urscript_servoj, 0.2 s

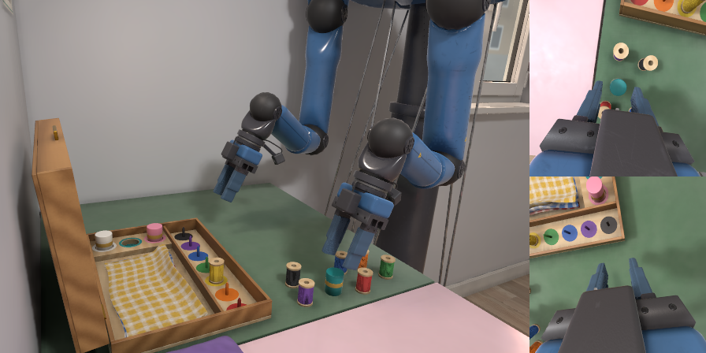R joints -32 -1 119 -14 -95 28, 461 -40 96, 46 1 -89, 0 -100 -1, 38. L joints 20 -19 134 7 -94 -18, 372 293 76, 37 0 -93, 0 -100 0, 50. Torso joints 656. Base. Camera 814 795 410, -46 -84 -29, -88 47 5
servoj([-0.5603, -0.0123, 2.0792, -0.2419, -1.6511, 0.4902]) # right
rq_move(151) # right
servoj([0.3505, -0.3291, 2.3304, 0.1247, -1.6379, -0.3172]) # left
rq_move(120) # left
set_torso([0.656])
set_base([0.000, 0.000, 0.0000])

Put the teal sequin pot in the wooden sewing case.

servoj([-0.4603, -0.1023, 2.1767, -0.2052, -1.6421, 0.4029]) # right
servoj([0.3419, -0.3293, 2.3196, 0.1219, -1.6247, -0.3108]) # left
